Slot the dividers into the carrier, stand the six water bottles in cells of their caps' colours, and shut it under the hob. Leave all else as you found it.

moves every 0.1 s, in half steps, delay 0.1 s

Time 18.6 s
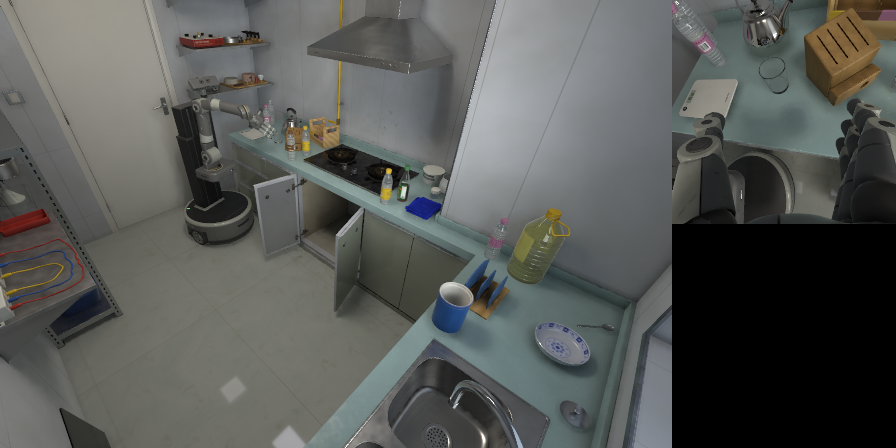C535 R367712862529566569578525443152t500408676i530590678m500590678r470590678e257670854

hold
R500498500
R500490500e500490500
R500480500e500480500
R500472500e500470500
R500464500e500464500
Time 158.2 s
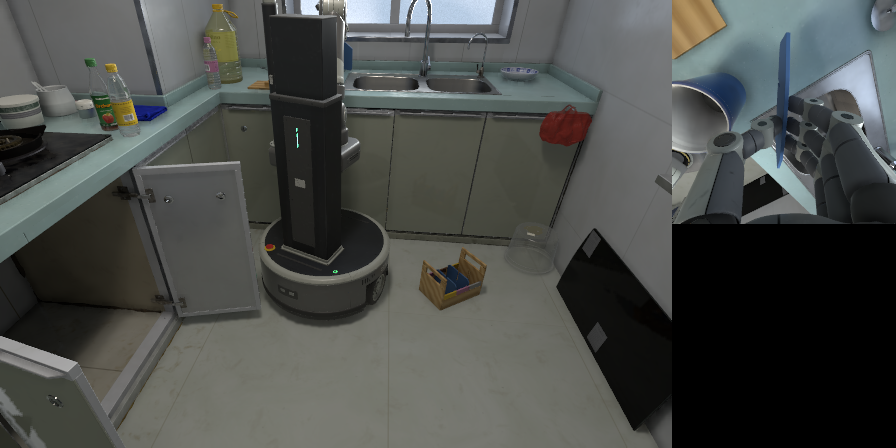C532 R504552759508599509569488572000t500487675i530510677m500509678r470509678e496513657

R594486419499528498500
R588488415500530500500
R585490410500530500500
R582494407499530498500
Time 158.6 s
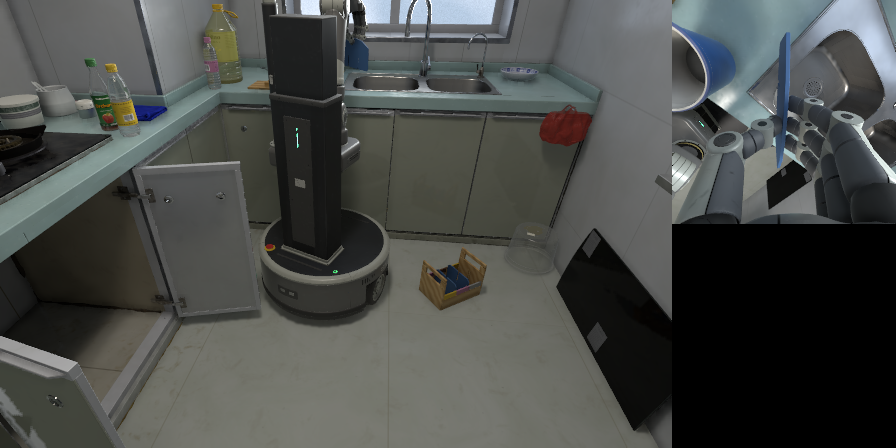C532 R522550744509599508582488556000t500487675i530510677m500509678r470509678e497510645

R578498405499532498500
R577500404497534500500
R576504402497534500500
R575510405499536498500
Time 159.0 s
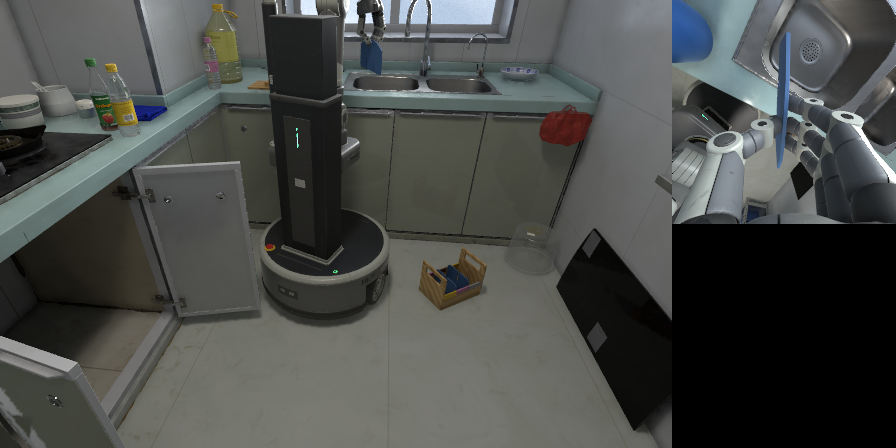C532 R540549722511599505593488535000t500487675i530510677m500509678r470509678e495507632

R575516405499536498500
R575522405497536500500
R574528406499536498500
R572536408499536498500
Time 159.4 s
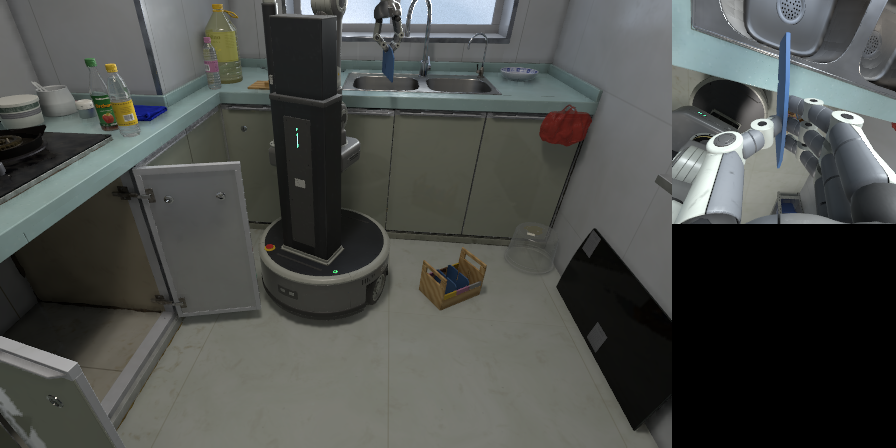C532 R558553701512599502599488508000t500487675i530510677m500509678r470509678e492507622

R572542410499534498500
R570548412499532498500
R566554412499532498500
R564560414499532498500
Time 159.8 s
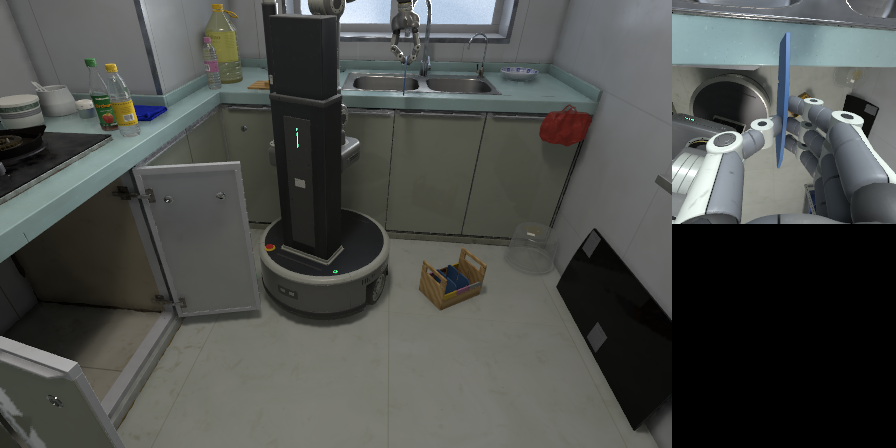C532 R576564678512599498597488478000t500487675i530510677m500509678r470509678e490507618

R563566418499530498500
R558570419499528498500
R555574421499528498500
R553578422499526498500
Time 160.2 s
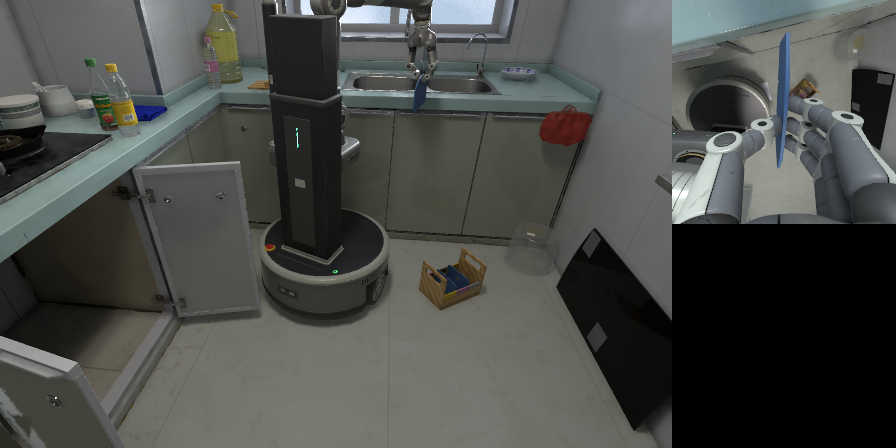C532 R588578661511599495590488459000t500487675i530510677m500509678r470509678e492507620

R552582424499524498500
R549584426499522498500
R547588430499522498500
R544592433500520497500
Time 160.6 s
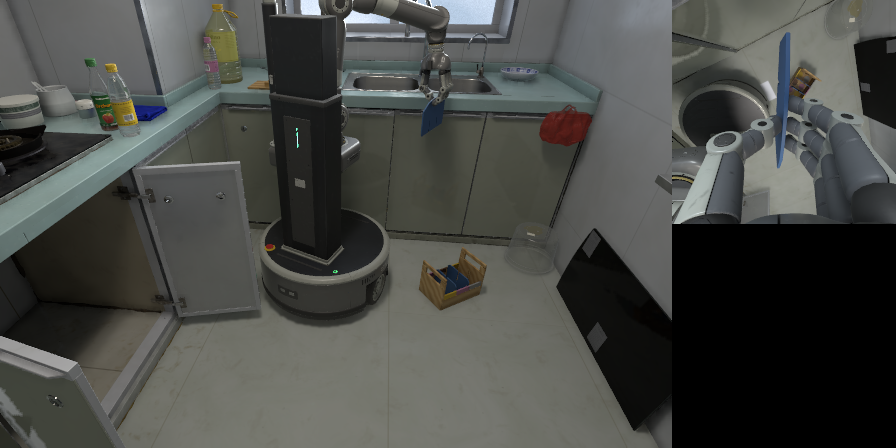C532 R601599642510599492579487440000t500487675i530510677m500509678r470509678e502508627

R542594434500520497500
R541596435499518498500
R540600438499516498500
R538600442500516497500
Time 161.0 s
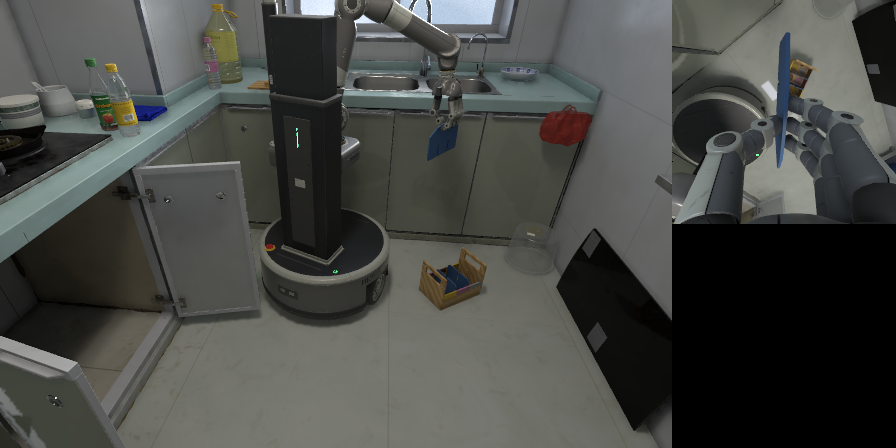C532 R609617629509599491570487430000t500487675i530510677m500509678r470509678e512510632

R537602443500516497500
R535606444499514498500
R532606447499514498500
R530608451500512497500
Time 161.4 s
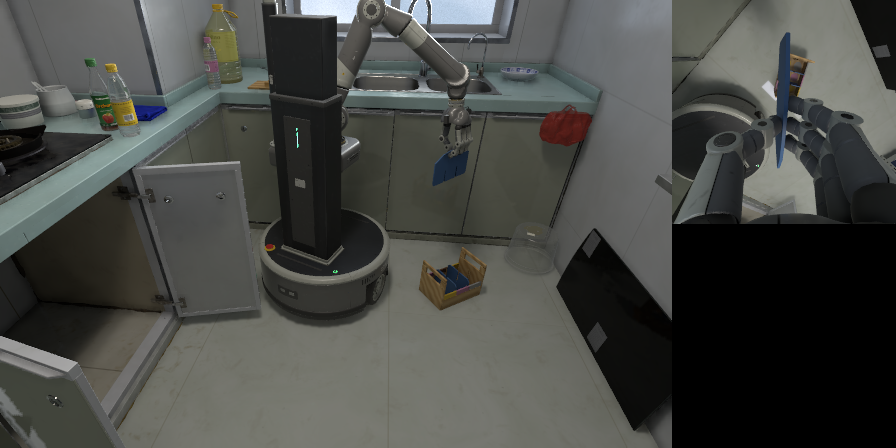C532 R617641615507599490561487422000t500487675i530510677m500509678r470509678e532517639

R528610452500510497500
R528612455499510498500t500523488i500487494
R526612459499510498500
R523616461500510497500
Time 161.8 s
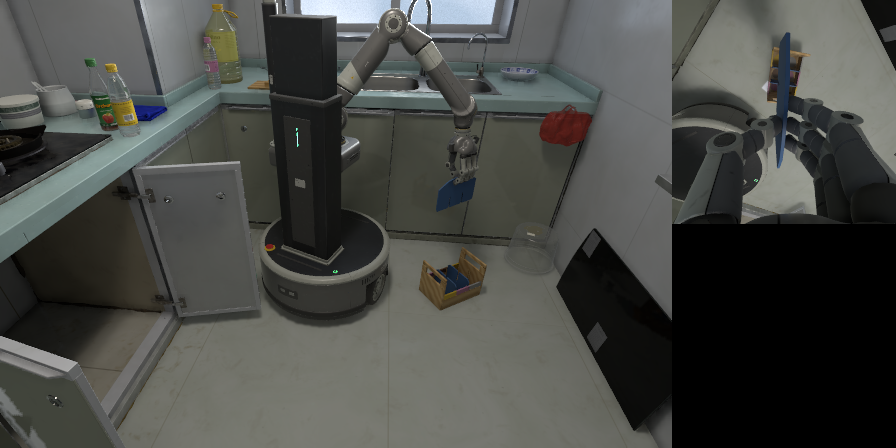C532 R624665604506599489553487416000t500487675i530510677m500509678r470509678e552529639

R521618465500508497500
R522618470500506497500
R519620475500506497500
R515620480500504497500
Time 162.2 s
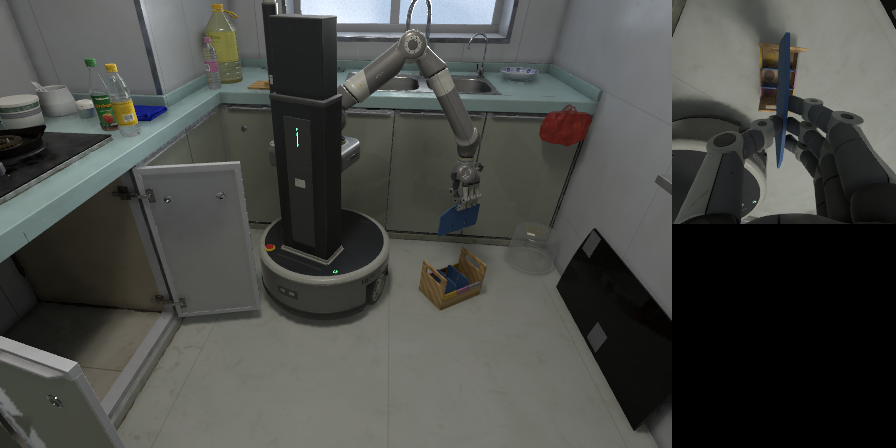C532 R629695594506599488546487412000t500487675i530510677m500509678r470509678e573551632

R511616489499502498500
R508606491499502498500
R506584498
R504556502
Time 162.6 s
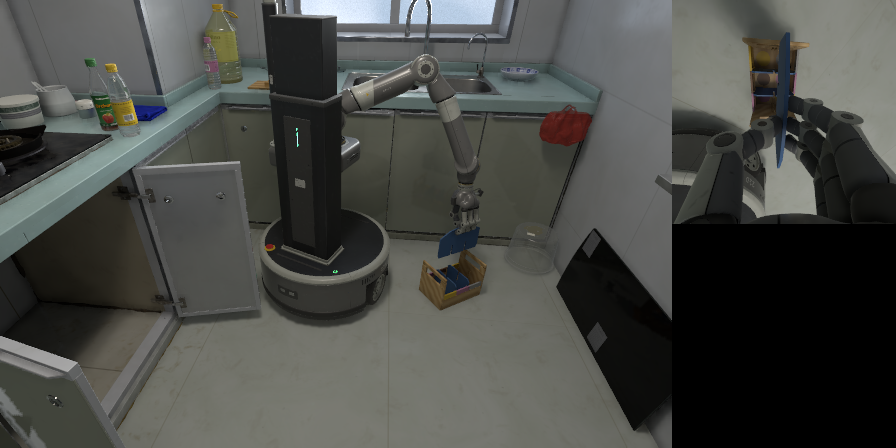C532 R631719590505599487543486411000t500487675i530510677m500509678r470509678e582569628

R504528505
R501508502502500499500
hold
hold
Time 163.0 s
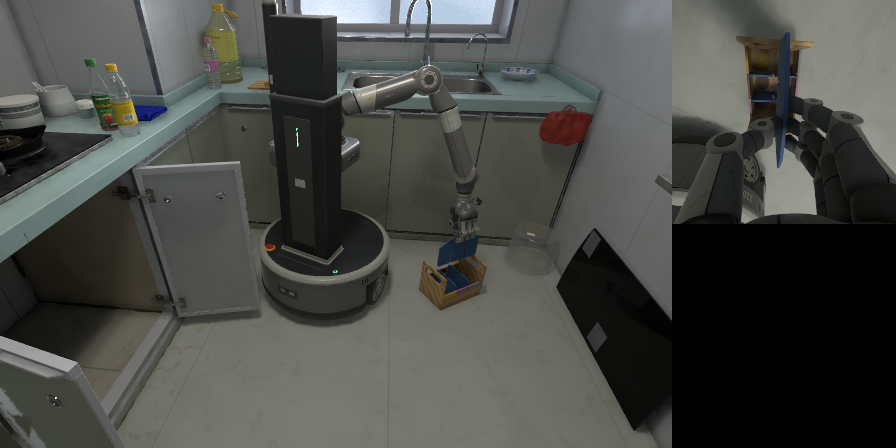C532 R631725591506599488543486411000t500487675i530510677m500509678r470509678e583572627

hold
hold
R501500502
hold
R501500502
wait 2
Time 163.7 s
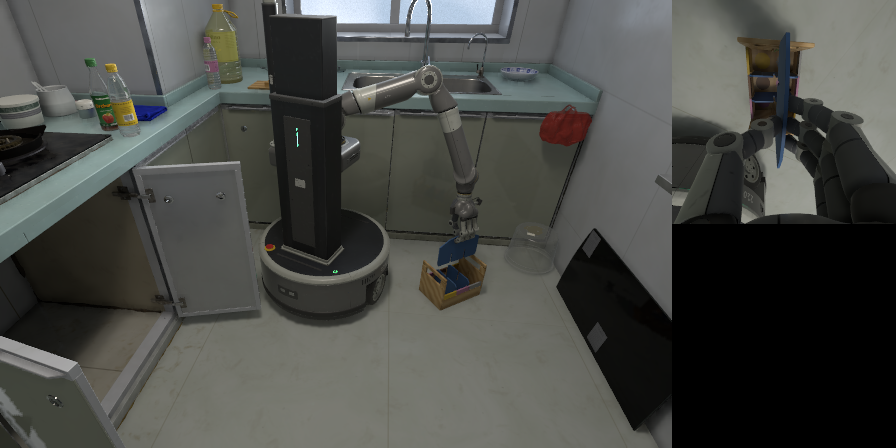C532 R631725591506599488543487411000t500487675i530510677m500509678r470509678e583572627

hold
R498510497501498502500
R495524494504496502500
R496532495
R500534497
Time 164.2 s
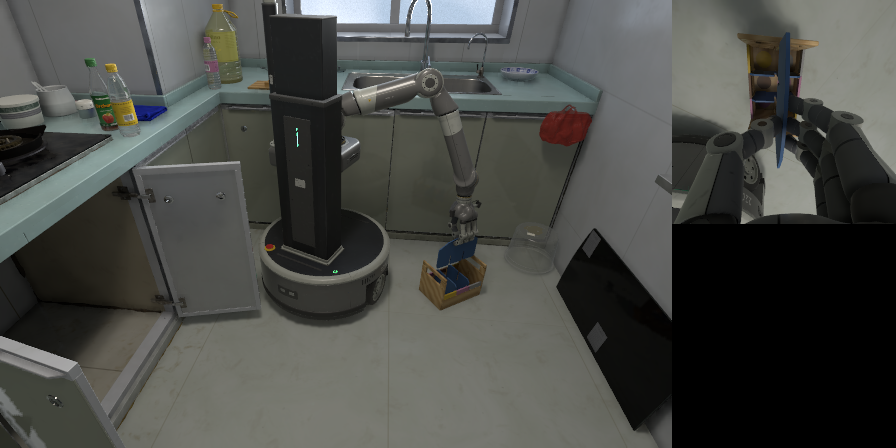C532 R631728590505599490545489411000t500487675i530510677m500509678r470509678e584574625

R501542502
R498550501
R500548500500500500500
R500542500
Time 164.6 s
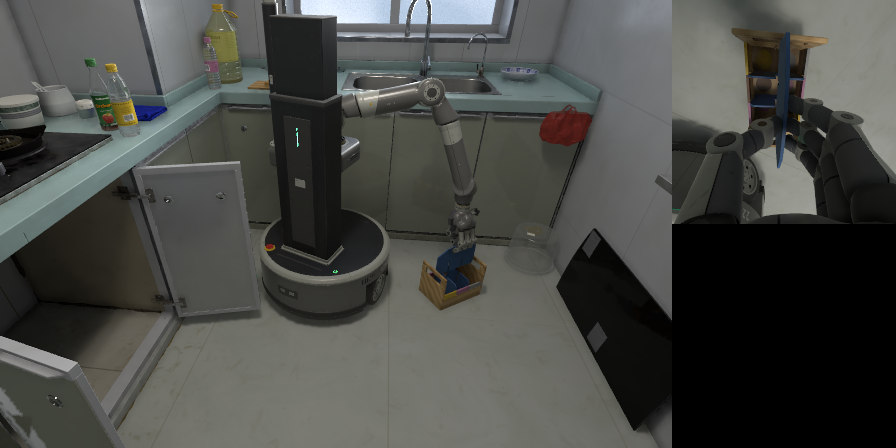C532 R631740590505599490545489412000t500487675i530510677m500509678r470509678e587585623

R500536500
R500532500
R499534498
R500536500
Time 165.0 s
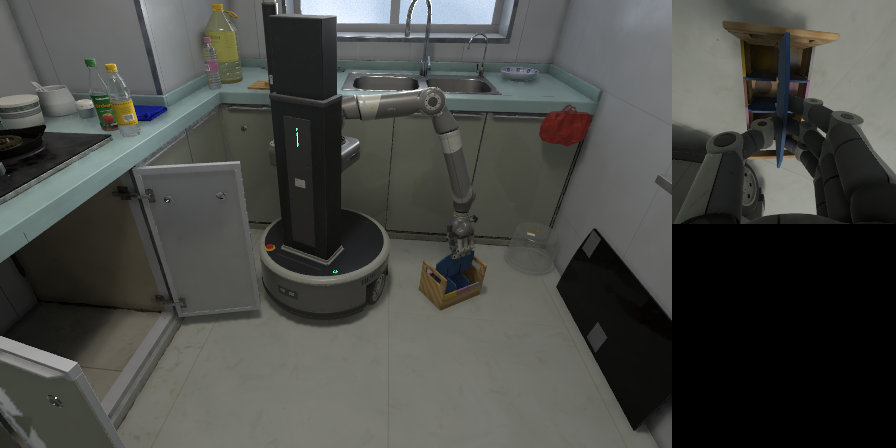C532 R631747590505599490545489411000t500487675i530510677m500509678r470509678e588590622

R500538500
R500538500
R500542500
R500546500
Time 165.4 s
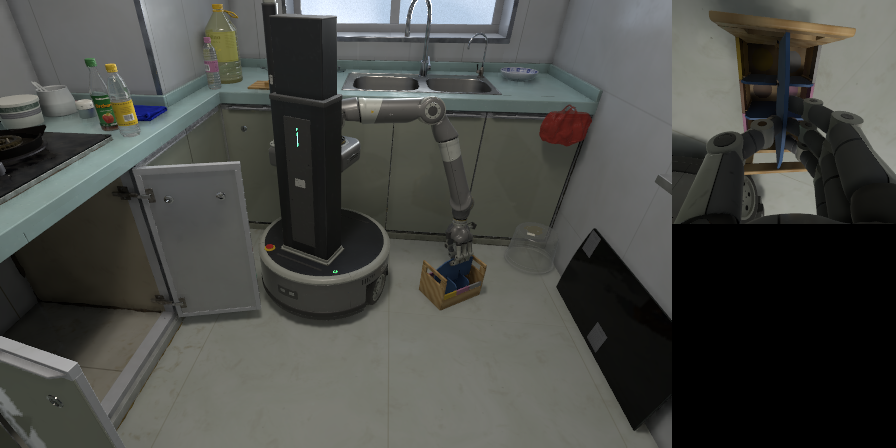C532 R631757590505599490545489411000t500487675i530510677m500509678r470509678e589601621

R500548500
R500548500
R500540500
R499532498
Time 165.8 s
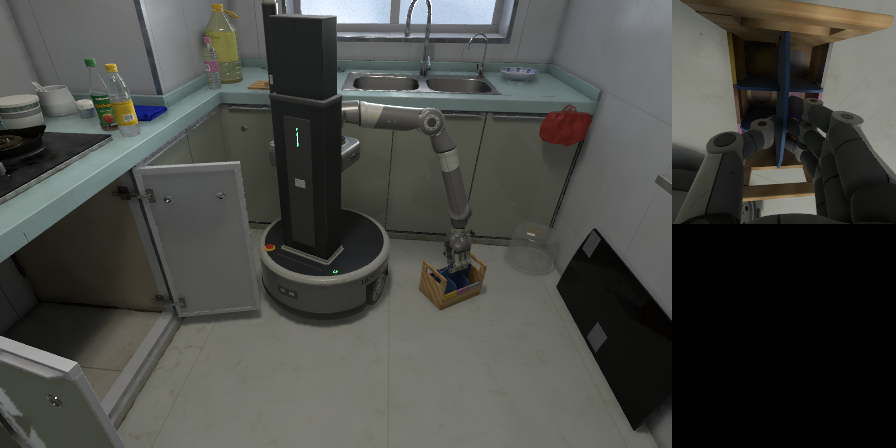C532 R631767590505599490545489411000t500487675i530510677m500509678r470509678e589609621

R499524498
R500518500
R500508500
hold
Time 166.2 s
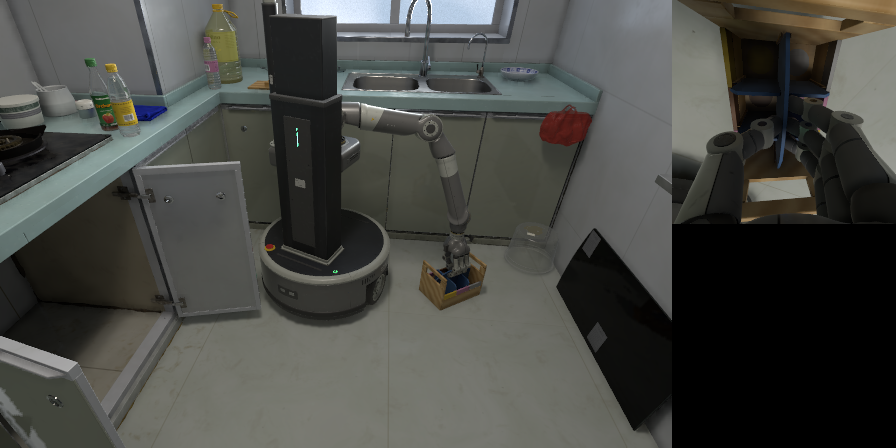C532 R631772590505599490545489411000t500487675i530510677m500509678r470509678e588615620

hold
Rt500517492i500490495m500490495r500490495
Rt500506498i500496499m500496499r500496499
Rt500499500i500501500m500501500r500501500
Rt500498500i500502500m500502500r500502500
Rt500497500i500503500m500503500r500503500
Rt500496500i500504500m500504500r500504500
Rt500494500i500505500m500506500r500508500
Rt500497500r500506500
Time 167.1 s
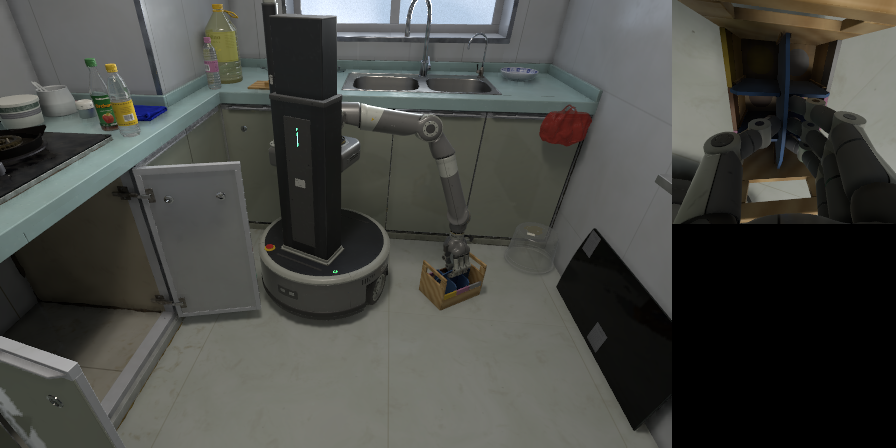C532 R631772590505599490545489411008t500483676i530514678m500514678r470513679e588615620

hold
hold
R500498500
R500484500
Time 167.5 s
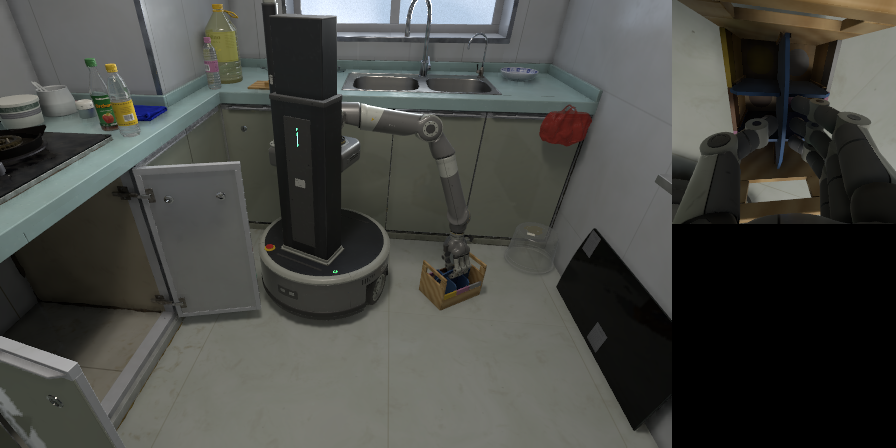C532 R631772590505599490545489411014t500480676i530517678m500517678r470518679e588615620

R500466500
R500450500
R500444500
R500436500
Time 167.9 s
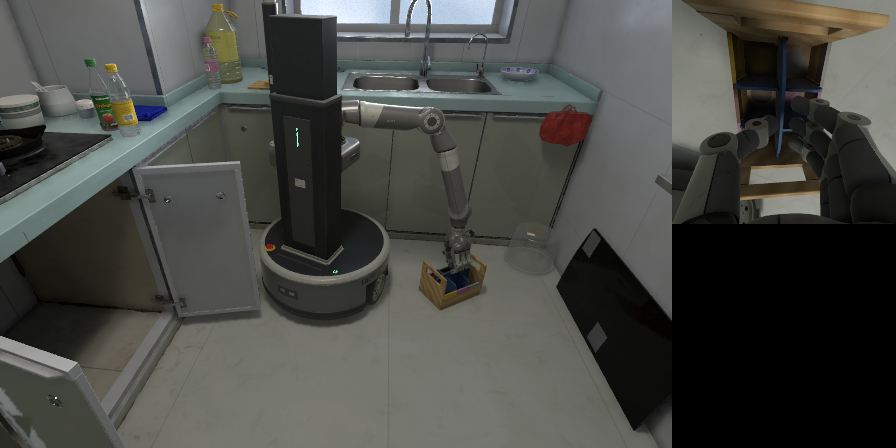C532 R631762590505599490545488411014t500480676i530517678m500518678r470518679e589605620

R500436500t500499500i500502500m500502500r500501500
R500452503501494494500
R498470504503490488500t500496500i500504500m500504500r500504500
R497470502504484479500t500496500i500504500
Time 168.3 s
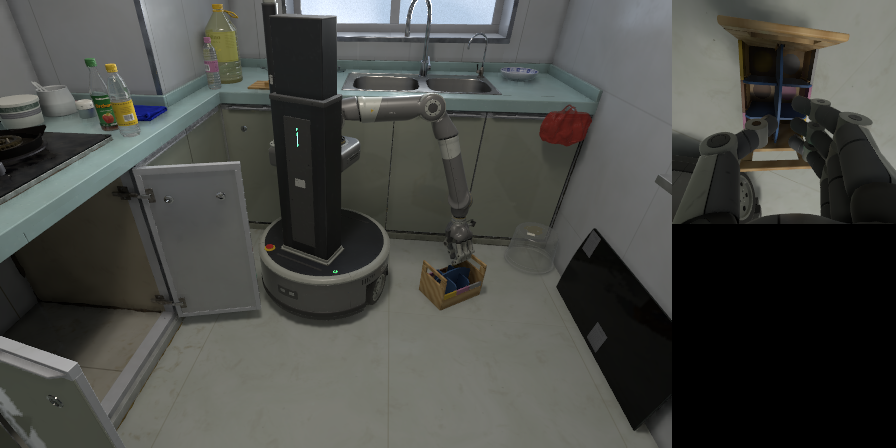C532 R631751590509599490547487413016t500479676i530519678m500519678r470519679e588595619

R497462505502476473500t500496500m500503500r500504500
R491460502501470472500t500495500i500505500m500505500r500505500
R484466500498466471500m500504500
R478476495494464469500t500494500i500506500m500506500r500506500
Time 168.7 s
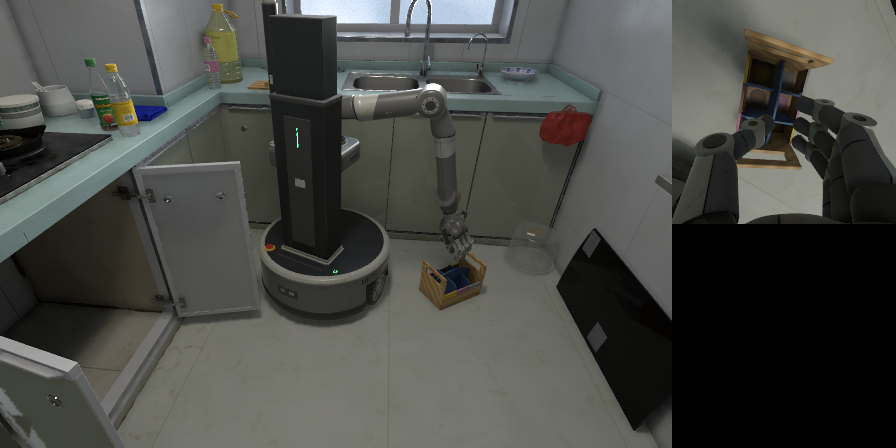C532 R630743591530595495560477423026t500474676i530524678m500524678r470524679e583583598

R474484493491462472500t500496500i500503500m500503500r500503500
R470490491487460474500t500494500i500505500m500505500r500505500
R466496489486460476500t500496500
R462500484487462477500t500495500i500505500m500505500r500505500
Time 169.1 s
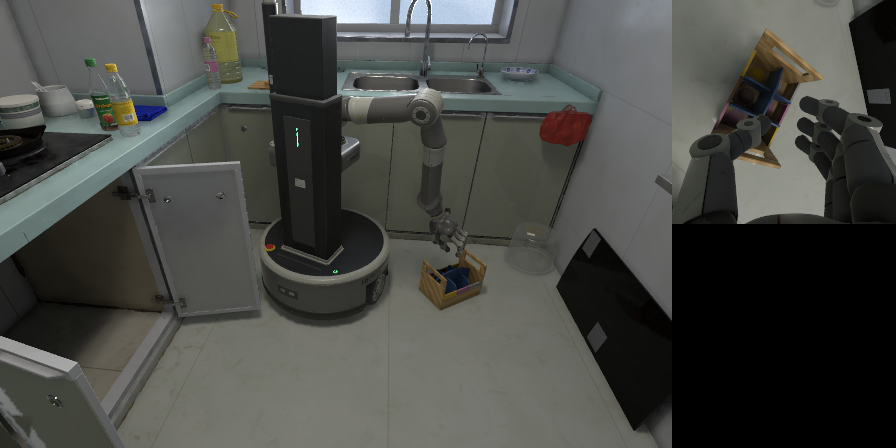C532 R624739590550587499573457447037t500469676i530529678m500529678r470529679e573583576

R461504483485462478500e474524454
R460508481485460478500t500496500i500504500m500504500r500504500e492524483
R460510478487460480500r500502499e501526494
R456514476488460481500e499532488
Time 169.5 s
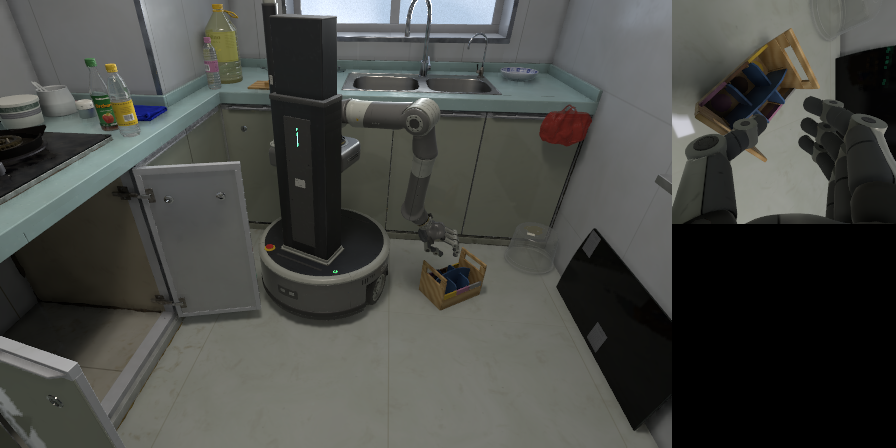C532 R616740585563577507576440476046t500464676i530534678m500534679r470534679e568588567

R456518473487458480500e500538490
R457522471486458483500e499546493
R458522469488458484500e490546485
R459520471489462486500e490544485
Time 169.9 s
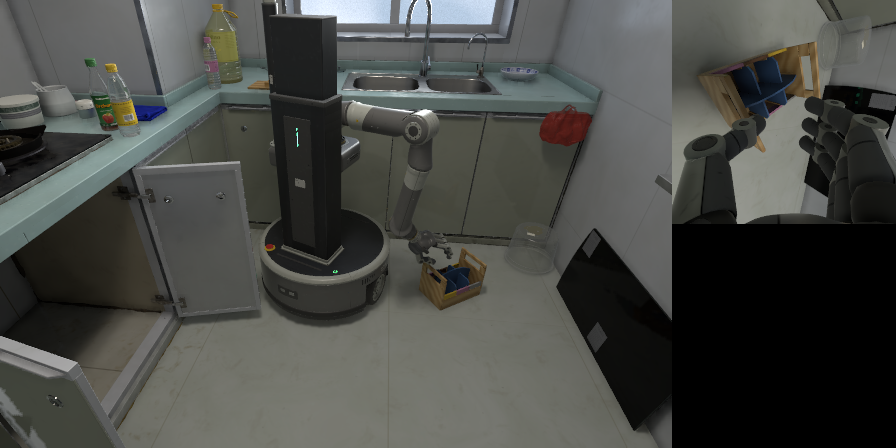C532 R606744579569568523568427511048t500463676i530535678m500535679r470534678e567598564

R463518476490468487500e503542500
R475514481493476491500e505532503
R483512488495484494500
R492504493498492497500
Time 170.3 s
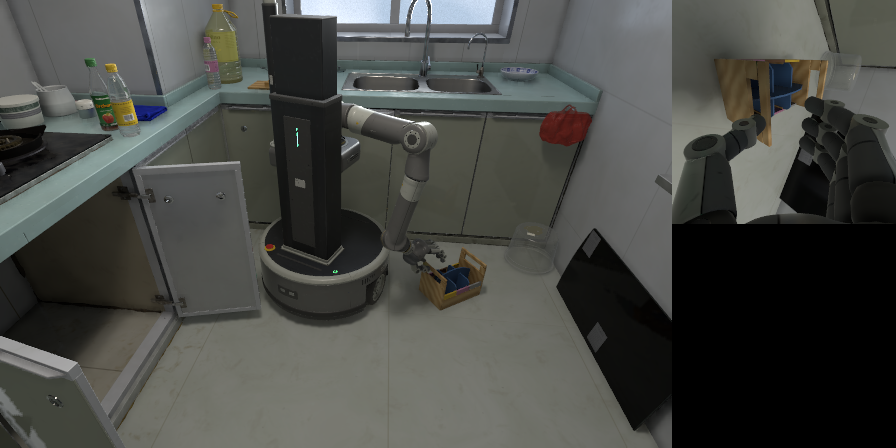C532 R599747575569565533559424527048t500463676i530535678m500535679r470534678e567605563

hold
R502500499
hold
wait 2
R504520502
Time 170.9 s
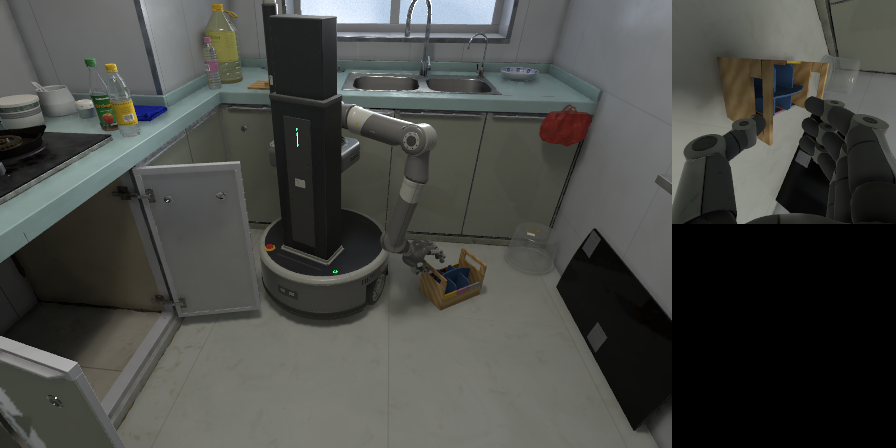C532 R599747575569564534558424528048t500463676i530535678m500535679r470534678e567606563

R509542505
R512554506
R515554506
R520540510
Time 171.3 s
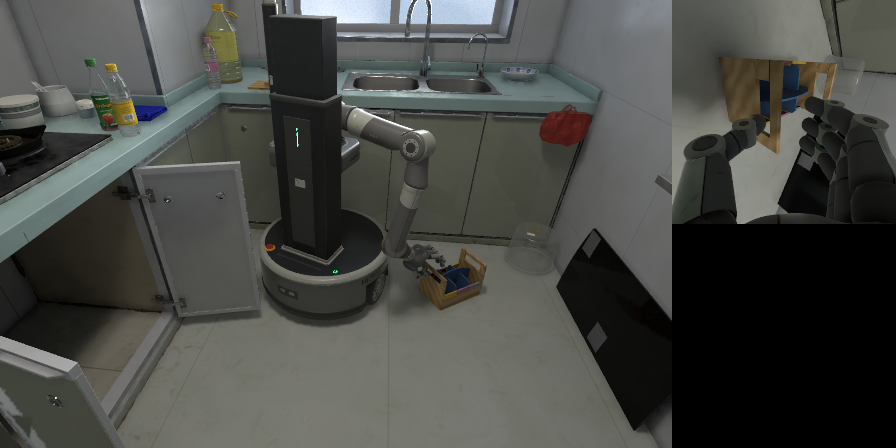C532 R601757576569564534558423528048t500463676i530535678m500535679r470534678e567616564

R526522513
R527508512
R524504511t500504500i500496500m500495499r500496500
R515504509t500505500i500495500m500494499
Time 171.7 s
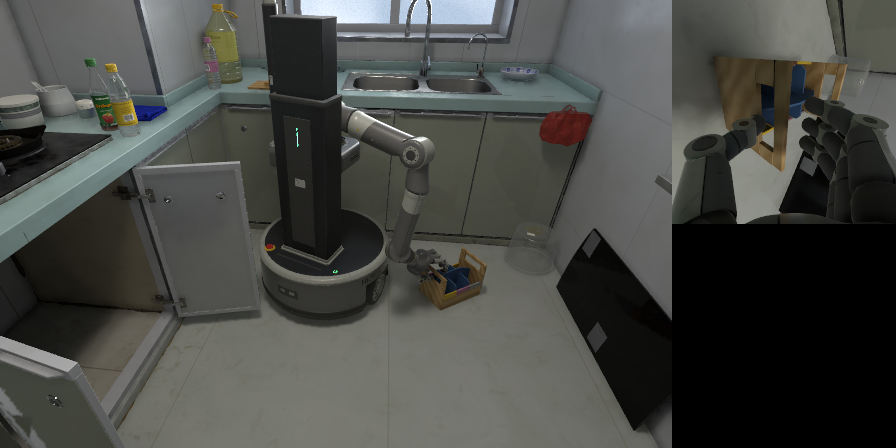C532 R606761578569564534558423528048t500463676i530535678m500535679r470534678e568619566

R505506503t500509500i500491500m500491500r500492500
R503506500t500503499i500499500m500499500r500499500
R503506500t500509497i500495499m500496499r500496499
R500504500t500505500i500495500m500495500r500496500
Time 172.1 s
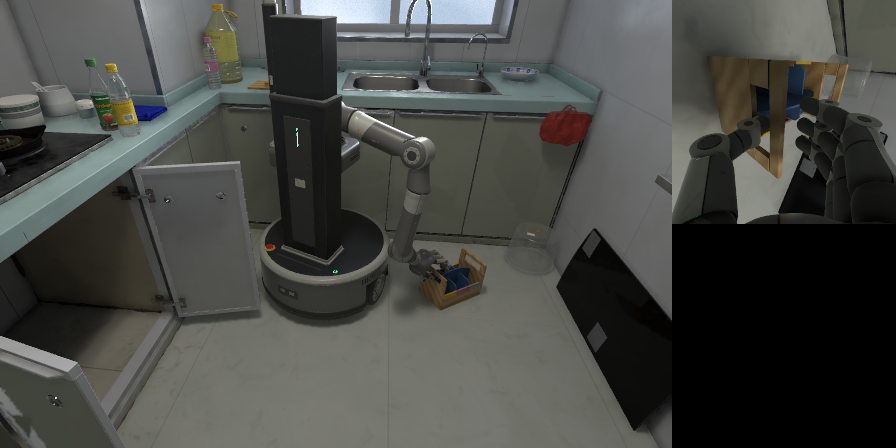C532 R608763579569564534558424528035t500470676i530528678m500528678r470528678e569620567

Rt500503501i500495500m500496500
Rt500502502i500496501m500496501r500497501
Rt500503500i500495500m500496500r500496500
Rt500505500i500495500m500495500r500496500
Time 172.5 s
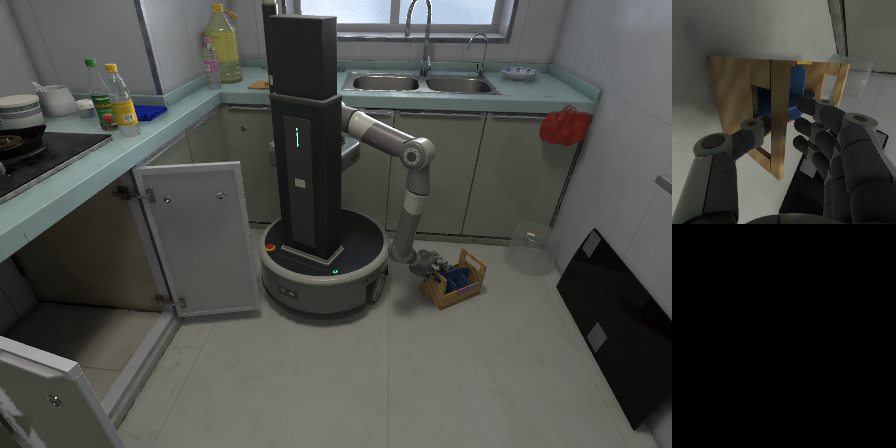C532 R608763579569564534558424528025t500474676i530523678m500523678r470524678e569621567

Rt500505500i500494500m500495500r500495500
Rt500505500i500495500m500495500r500496500
Rt500499500i500495500m500495500r500496500
Ri500495500m500495500r500495500
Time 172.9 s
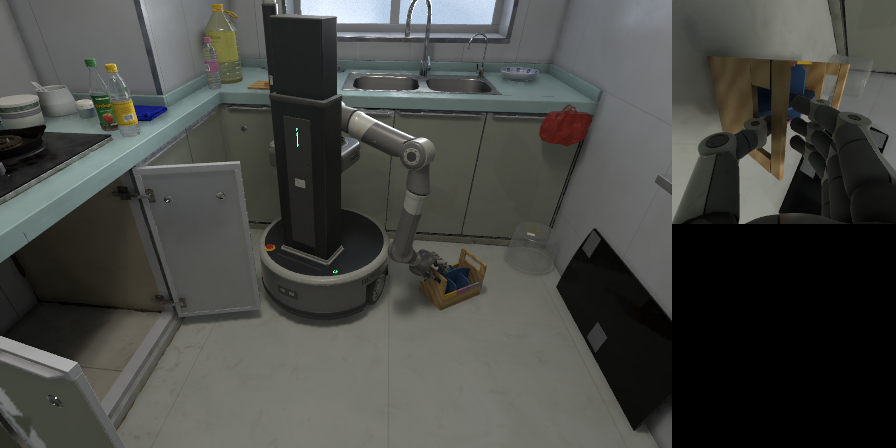C532 R608763579569565534558424528016t500478676i530517678m500517678r470519678e569621567

Ri500495500m500495500
Ri500495500m500495500r500495500
Ri500494500m500495500r500495500
Ri500495500m500495500r500495500
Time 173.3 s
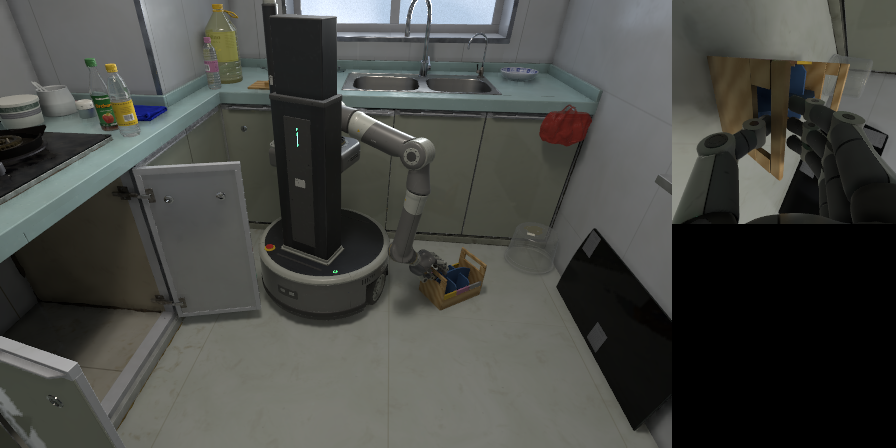C532 R608763579569564534558424528012t500476676i530511678m500511678r470514678e569621567

Rm500496500r500495500
Rr500495500
Rt500507498i500496499m500497499r500497499
Rt500517494i500492496m500492496r500494497
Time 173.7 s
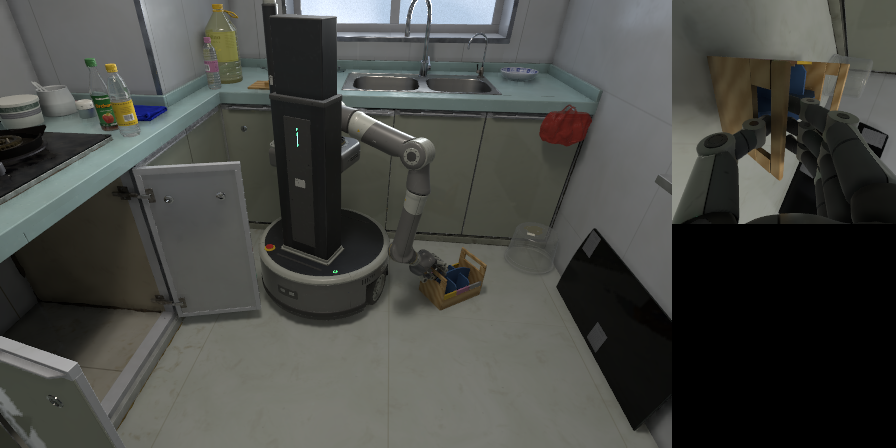C532 R608763579569564534558424528007t500477676i530507678m500507678r470508678e569621567

Rt500525489i500487494m500488494r500490495
Rt500523490m500490495
Rt500519491i500492497m500489496r500493497
hold
